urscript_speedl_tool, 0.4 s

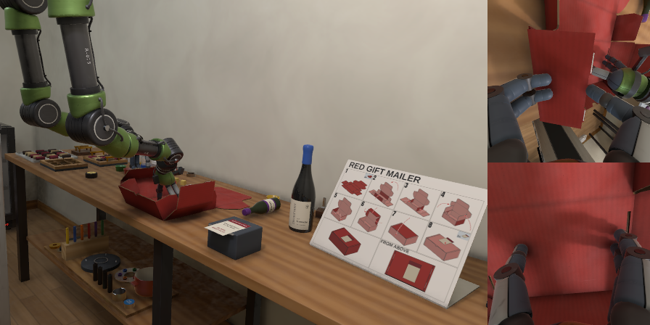R -253 444 1390, 19 97 16, 72 -3 -70, 126, tips 0 -75 146, 12 74 146, -12 73 147. L -377 345 1499, 45 84 -31, 57 -54 -62, 46, tips 0 33 130, 12 -31 131, -12 -29 130. Base. Camera 463, 1 19 98, 100 -7 0

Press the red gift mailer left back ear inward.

speedl(in_tool([0.000, 0.000, 0.000, 0.00, 0.00, 0.00]), a=5) # right
rq_move(20) # right
set_thumb([0.000, 0.000, 0.000]) # right
set_index([0.000, 0.000, 0.000]) # right
set_middle([0.000, 0.000, 0.000]) # right
speedl(in_tool([0.015, -0.057, -0.162, 0.68, 0.00, 0.01]), a=5) # left
rq_move(162) # left
set_thumb([0.000, 0.000, 0.000]) # left
set_index([0.000, 0.000, 0.000]) # left
set_middle([0.000, -0.003, 0.001]) # left
set_base([0.000, 0.000, 0.000])
